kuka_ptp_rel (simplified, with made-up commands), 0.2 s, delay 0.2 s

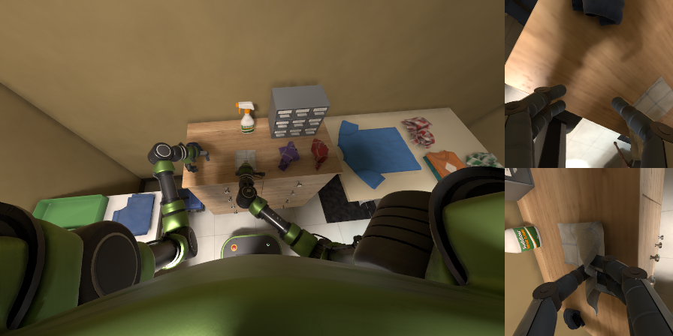R joints -46 -11 104 -72 -50 -104, 491 -4 244, 62 -2 -79, -79 3 -62, 0, tips 0 -2 145, 12 8 148, -12 10 145. L joints 15 3 103 49 -87 114, 529 225 255, 11 -18 -98, 52 -82 21, 60, tips 0 39 146, 12 -38 146, -12 -38 146. Torso joints 728. Base. Camera 96 -4 1015, 45 -4 -89, -8 -100 0

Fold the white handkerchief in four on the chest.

R: PTP_REL {A1 3.52, A2 4.68, A3 -0.86, A4 10.23, A5 -4.81, A6 -9.52}
